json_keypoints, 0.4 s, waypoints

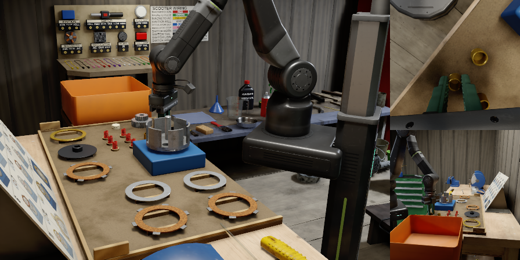R 391 229 915, 0 0 -100, -10 99 0, 18. Base. Camera -251 1359 1357, 41 -86 -32, -90 -43 2
{"arm": {"points": [391.8, 229.1, 1034.8, 393.4, 209.4, 914.9, 389.5, 247.7, 914.8]}, "base": [0.0, 0.0, 0.000]}

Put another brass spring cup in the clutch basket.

{"arm": {"points": [389.7, 229.4, 1056.0, 391.7, 215.6, 936.0, 388.3, 244.3, 936.1]}}
